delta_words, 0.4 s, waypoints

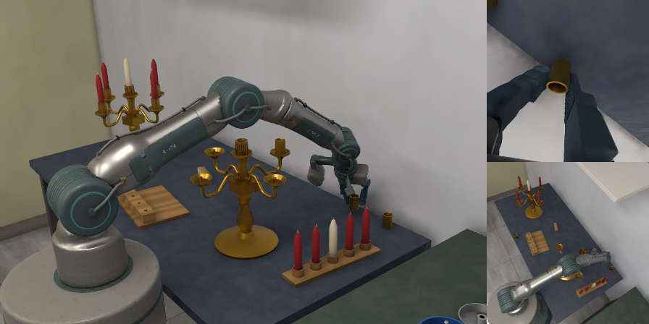R 286 793 1568, 17 88 44, -94 1 34, 28. Base. Camera 841, -2 39 92, 100 5 0

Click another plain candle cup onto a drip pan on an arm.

R left 21 up 87 near 112 tipaway 0 close 27 B500500500
